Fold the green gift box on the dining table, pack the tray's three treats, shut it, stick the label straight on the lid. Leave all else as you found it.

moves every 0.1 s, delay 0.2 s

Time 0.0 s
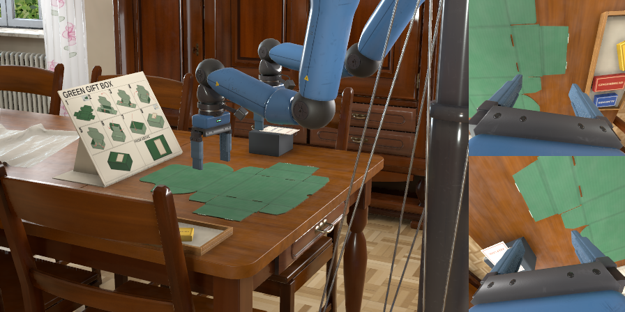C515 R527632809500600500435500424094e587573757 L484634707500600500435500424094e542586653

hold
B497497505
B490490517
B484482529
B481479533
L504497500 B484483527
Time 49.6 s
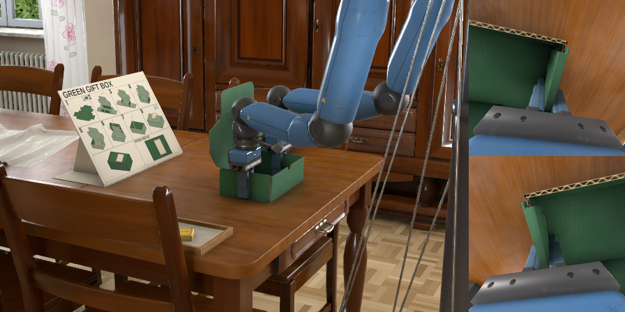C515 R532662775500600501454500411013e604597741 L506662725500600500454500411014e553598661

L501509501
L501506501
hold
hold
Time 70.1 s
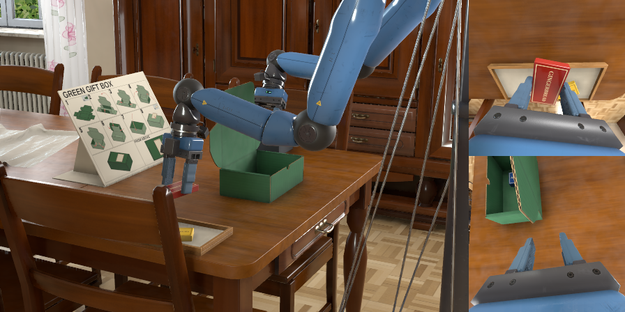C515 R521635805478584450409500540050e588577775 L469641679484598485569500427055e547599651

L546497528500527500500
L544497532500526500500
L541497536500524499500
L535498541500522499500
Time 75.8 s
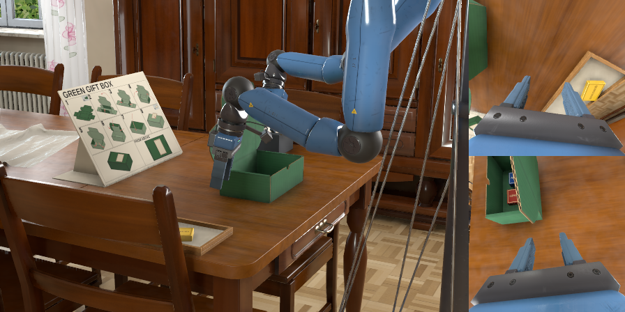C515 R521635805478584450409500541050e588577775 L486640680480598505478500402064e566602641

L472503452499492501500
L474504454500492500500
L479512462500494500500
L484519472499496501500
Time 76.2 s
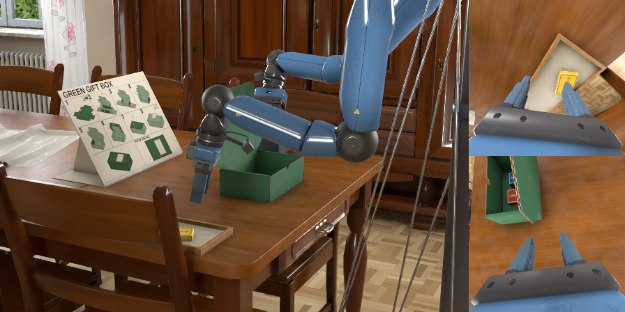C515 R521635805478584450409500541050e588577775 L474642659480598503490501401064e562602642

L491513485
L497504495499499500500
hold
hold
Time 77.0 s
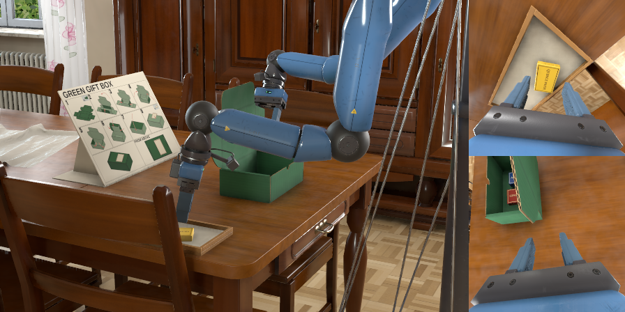C515 R521635805478584450409500541050e588577775 L469652649479598501496500400064e561602641

L500510500
L501506500
hold
L500501500
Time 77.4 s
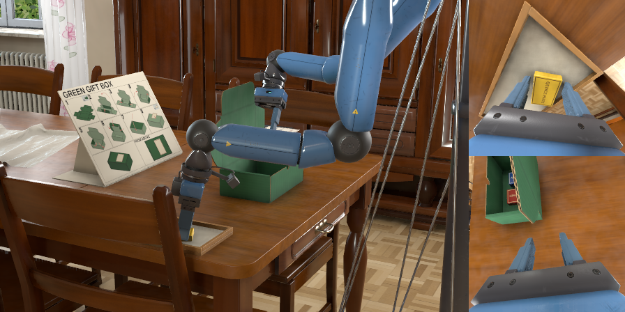C515 R521635805478584450409500541050e588577775 L469659649479598501496500400064e561602641

hold
hold
L500499500500500500495
hold
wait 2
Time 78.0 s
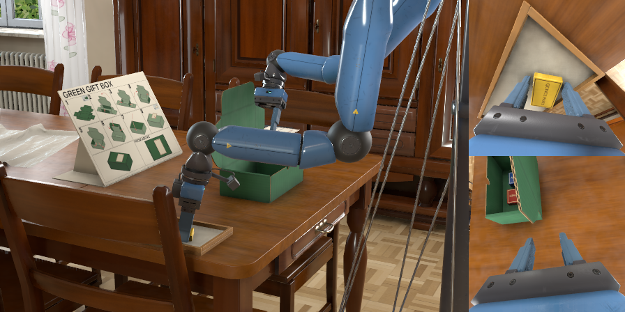C515 R521635805478584450409500541050e588577775 L469659649479598501496500400064e561602641

L500500500500500500495
L500500500500500500495
L500500500500500500495
L500500500500500500495
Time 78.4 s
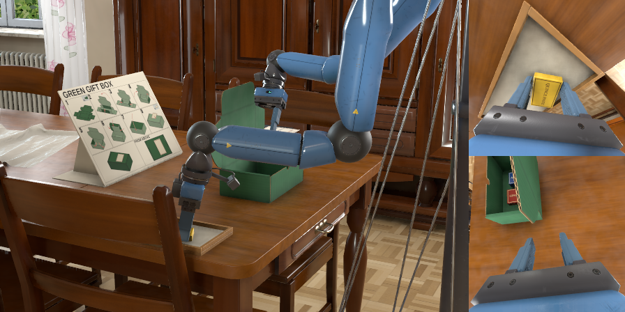C515 R521635805478584450409500541050e588577775 L469659650479598501496500400054e561602641

hold
L500500500500500500495
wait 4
L501480500
L502462502500501500500
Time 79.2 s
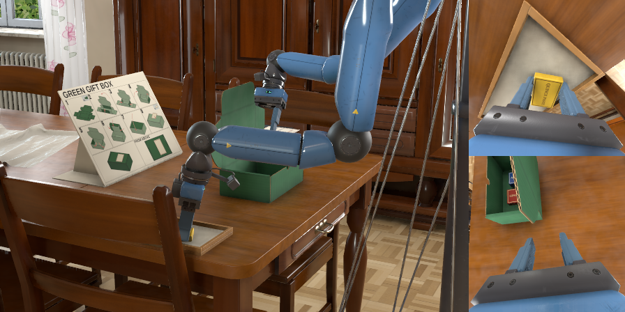C515 R521635805478584450409500541050e588577775 L469659650479598501496500400052e561602641

L507459513500502500500
L514466525500504500500
L520478536500506500500
L524490543500507500500
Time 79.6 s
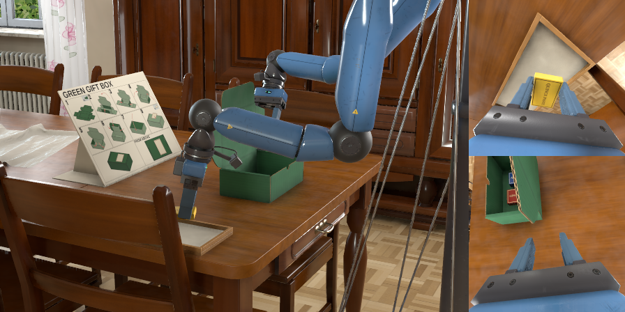C515 R521635805478584450409500541050e588577775 L472644655479598501493500400052e562602641

L526496545500507499500
L526496545501507499500
L526496545501508500500
L526497546501508500500
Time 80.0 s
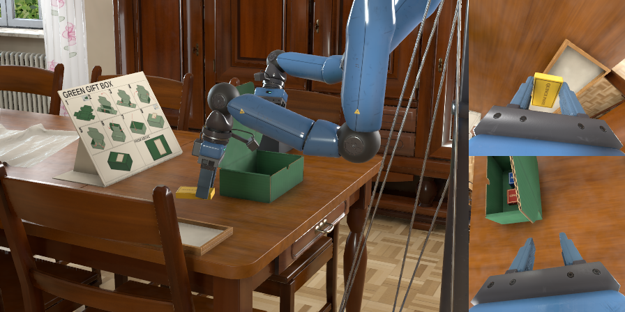C515 R521635805478584450409500541050e588577775 L483641674479598503483499401052e566602641

L525497546501507500500
L525497546501506500500
L525498546500506499500
L525498546500505499500
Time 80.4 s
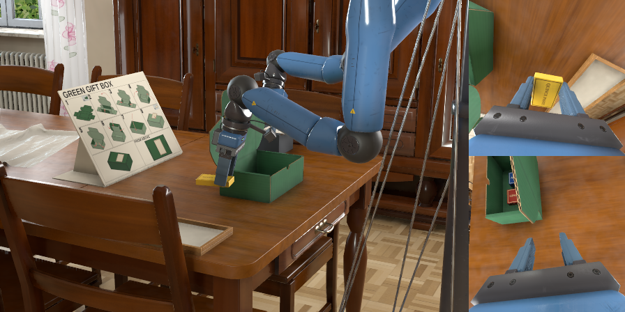C515 R521635805478584450409500540050e588577775 L494639694479598505473499404052e566602641

L525498547501505500500
L525498547501505500500
L525498547501505500500
L525499546501504499500
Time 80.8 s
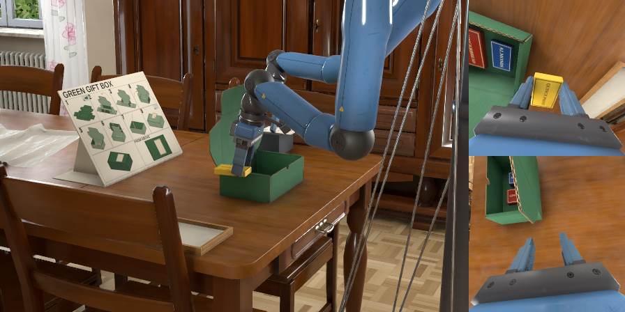C515 R521635805478584450409500540050e588577775 L505639714480598506465499406052e562601647

L525499546501504499500
L524498547500505500500
L524498547500505500500
L524501545501504499500
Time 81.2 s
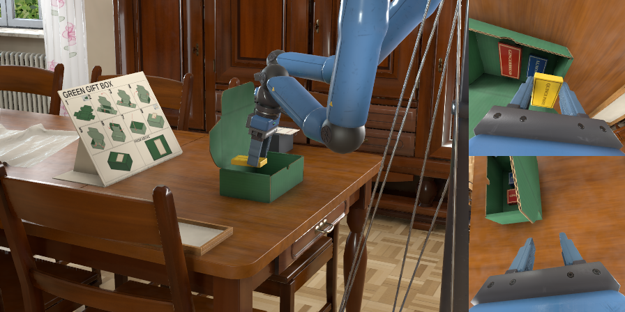C515 R521635805478584450409500541050e588577775 L516638734480598508459499409052e559600659

L519514538501503500500
L512527529501503500500
L504536516
L498538506
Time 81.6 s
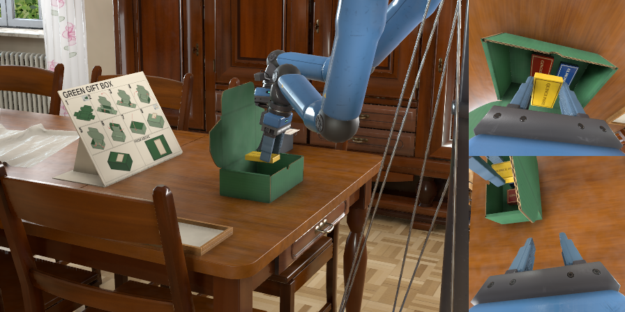C515 R521635805478584450409500541050e588577775 L524644751481598509455499411052e558597670

L497527501
L499512500
L500505499
L500503499
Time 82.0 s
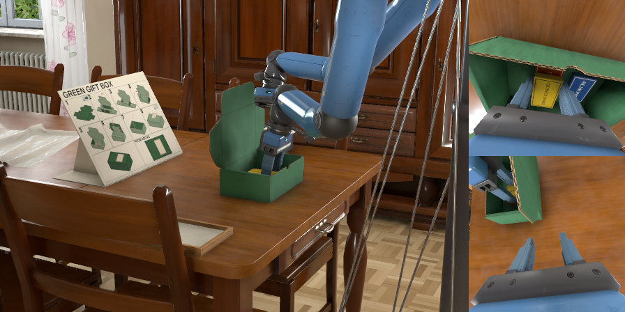C515 R521635805478584450409500541050e588577775 L524656753481598509454500411052e558596671

L500502499
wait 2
L500501500500500500510
L500501500500500500509
hold
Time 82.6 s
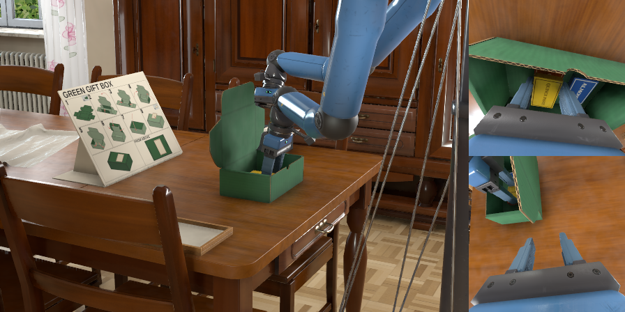C515 R521635805478584450409500541050e588577775 L524657753481598510454500411052e558596670

hold
hold
hold
hold
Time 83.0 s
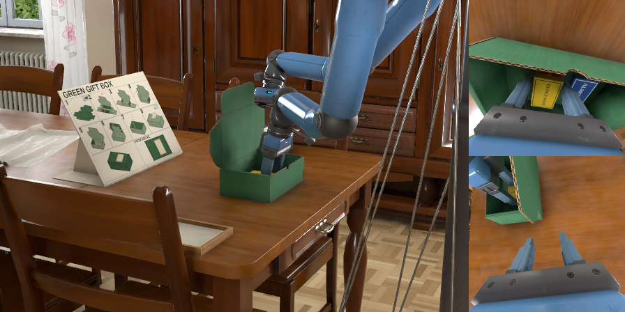C515 R521635805478584450409500541050e588577775 L524657753481598510454500411061e558596671

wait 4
L501480499
L504461498
L513458495501500503500
L523465491502500506500
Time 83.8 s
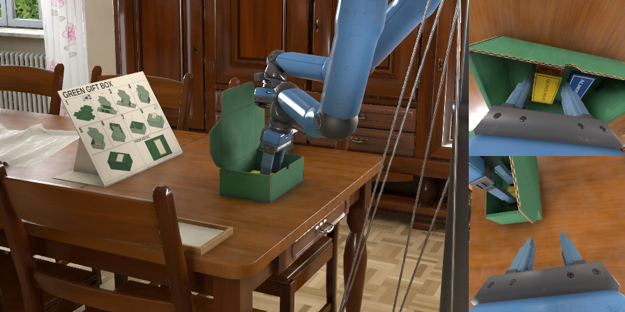C515 R521635805478584450409500541050e588577775 L524649752481598510454500411061e558596670

L532478487504500508500
L535490486504500508500
L523498491503500505500
L508500497501500502500
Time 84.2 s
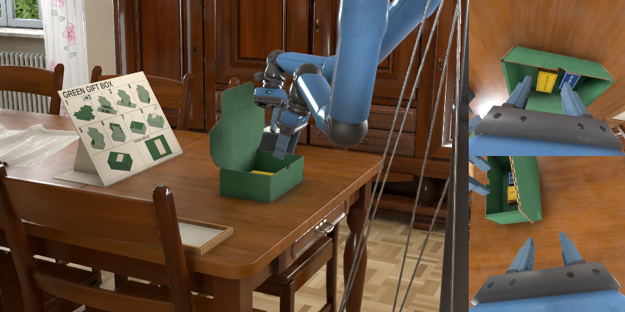C515 R521635805478584450409500540050e588577775 L537638747471595515454500411061e564599661

hold
L499500501
hold
hold
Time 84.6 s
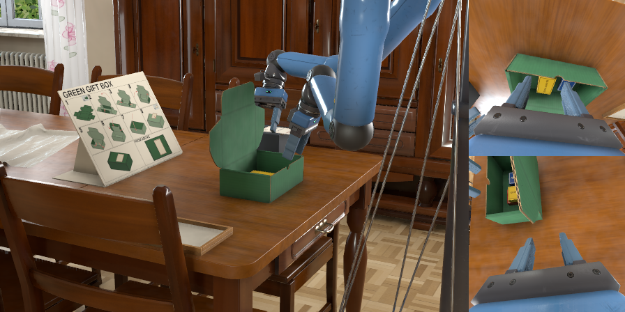C515 R521635805478584450409500541050e588577775 L539639747470594516454500411061e565600660

R498499498 L500502499500500500460
R495499498 L500505500500500500460
R492500498 L500506500500500500460
R491500497 L500506500500500500460
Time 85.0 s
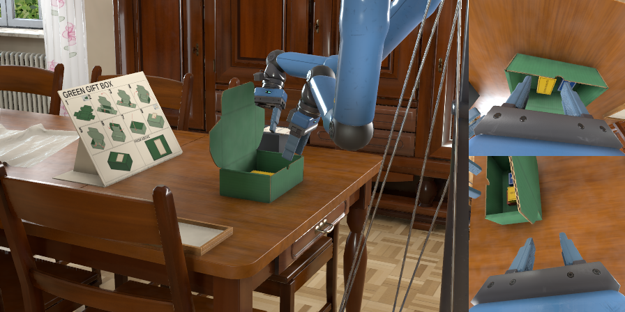C515 R520634804478584450409500541050e587577775 L539640747470594516454500411051e565600660

R490500497 L500506500500500500464
R490500497 L500505500
R491499496 L500506499
R492499495 L500506499
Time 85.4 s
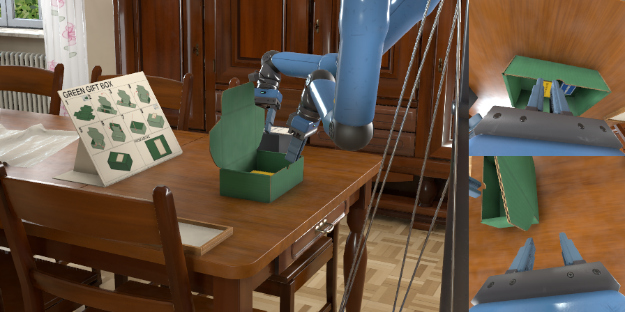C515 R516635803478584450409500540050e584575776 L539642747470594516454500411002e565600659

R493499495 L500506500
R494500495 L501506500
R495500494 L501507500
R497500494 L501509500
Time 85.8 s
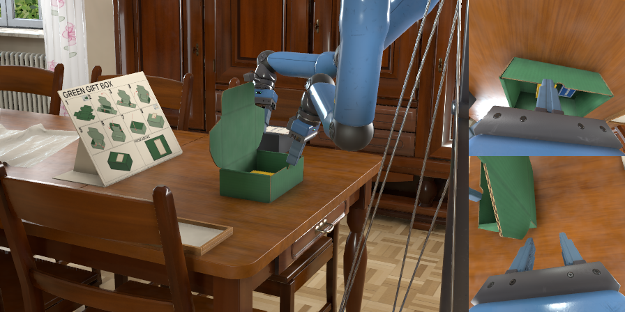C515 R513635801478584450409500540050e582574775 L539644747469594516454500411000e565600659

R503501495
R510501495
R515501492
R517501488
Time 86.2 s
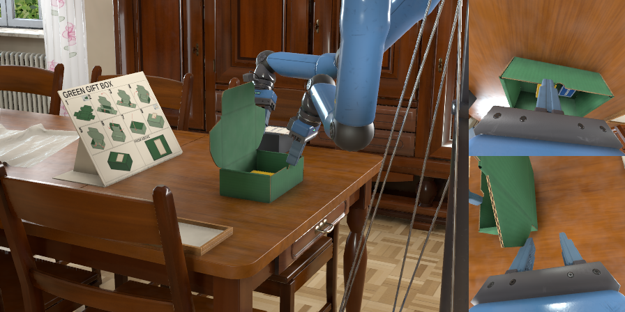C515 R514634798478584450409500540050e584577772 L539644747469594516454500411000e565600659

R515500485
R512498483498500501500
R505494481494500502500 L500509500
R500489480490500503500
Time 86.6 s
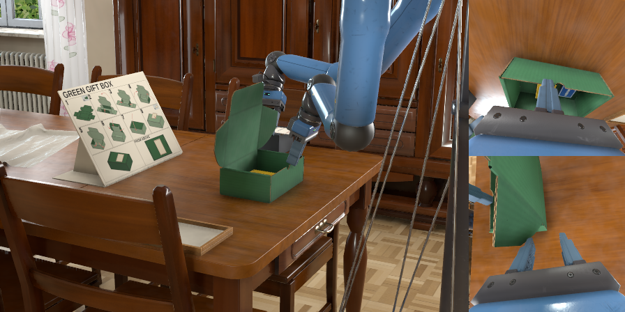C515 R521634792477583450409499541050e591585766 L539644747469594516454500411000e565600659

R495485481487500505500
R491482483485500506500
R491481485485500506500
R493483487487500506500
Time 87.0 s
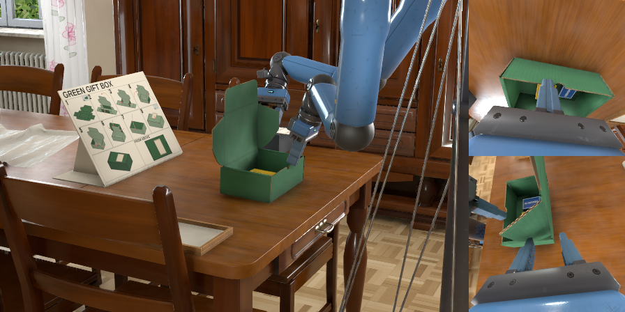C515 R520628783472572436409500541050e593586765 L539644747469594516454500411000e565600659

R495488489490500504500
R496491492492500503500
R497495496495500502500
hold
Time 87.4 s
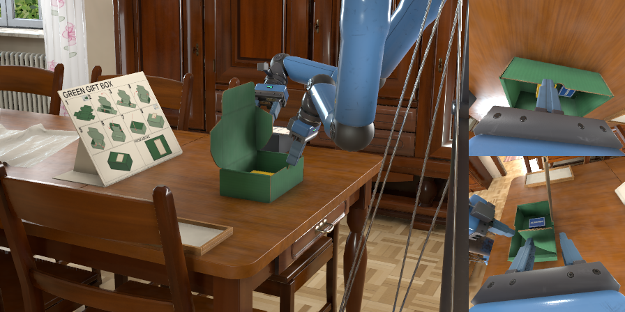C515 R517621778467559426408500540050e593586765 L539644747468593516454500411000e565600659

hold
R496501500500501500460
R493501498500501500460
R491501498500500500460
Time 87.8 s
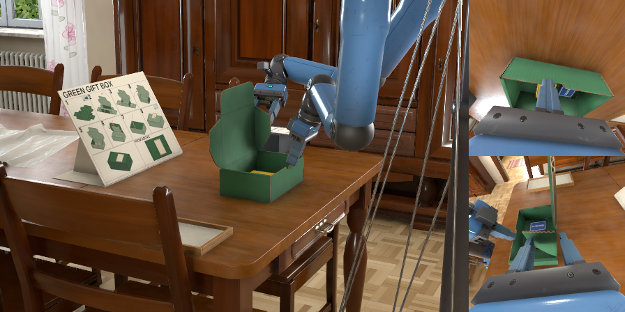C515 R517621778467558425409500541050e593586765 L539644747468593516454500411000e565600659

R491501498
R492501497500500500465
R494501496
R496501496
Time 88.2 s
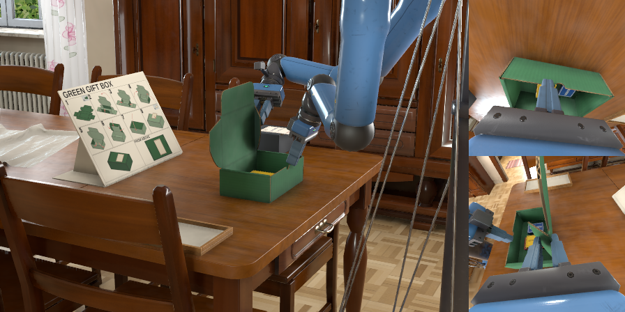C515 R514621777466558426409499541011e591585766 L539644747468593516455500411000e565600659

R497501497
hold
hold
hold
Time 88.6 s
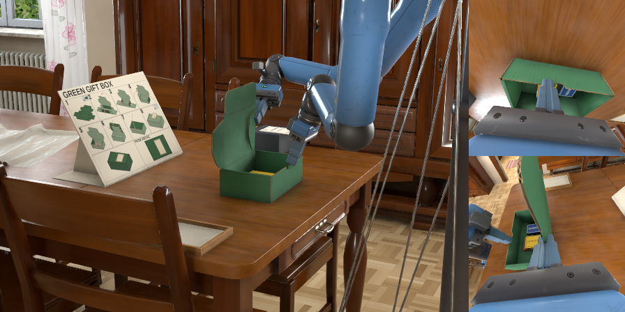C515 R513621777467558425409499540005e590585766 L539644747468593516455500411000e565600659

hold
L499492496500501498500
L495477491501502497500
L484475479505502495500
L476485467507503493500
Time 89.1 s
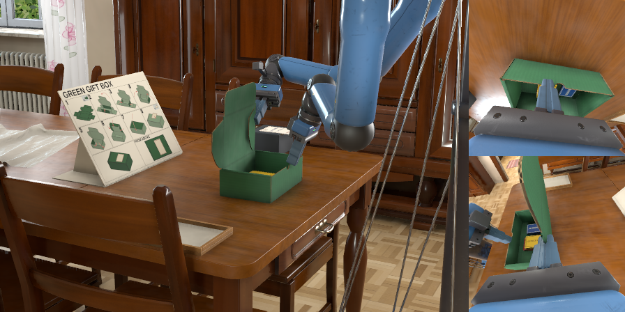C515 R513621777467557425408499540005e590585766 L538642746470594516454500411000e565600657

L473492461508503493500
L472493461509503493500
L472493461508503493500
L472493462508503493500
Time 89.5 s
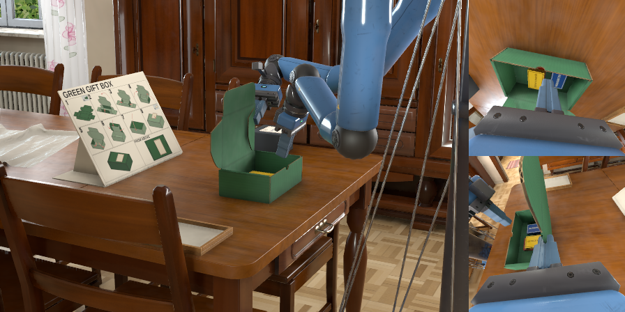C515 R513621776467557425409500540005e590585765 L528635732480594528451515414000e567602641

L472493463508503493500
L470492465508503493500
L464491472509503493500
L459491481509503493500
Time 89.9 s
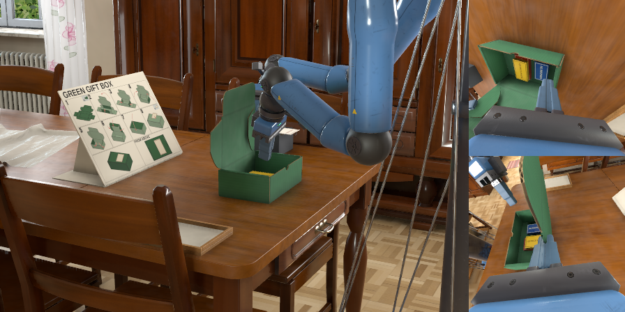C515 R513621776467557425409499540005e590585765 L515632715493591541449531420000e572601636

L455490493507503493500
L453490504506503494500
L452490511507502495500
L454489515506501495500
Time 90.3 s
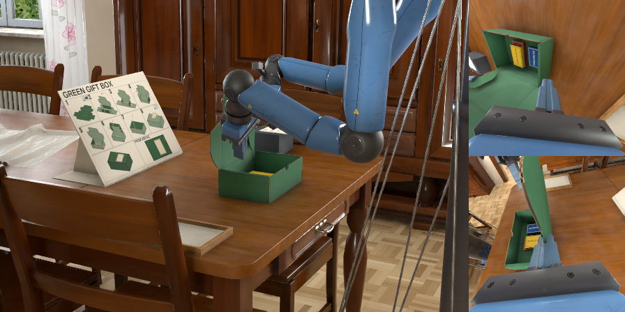C515 R513621776466557425409499541005e590585765 L497627709504585552450547428000e559601644

L457489520506501496500
L463490524506502496500
L484493532
L506497535501500500500
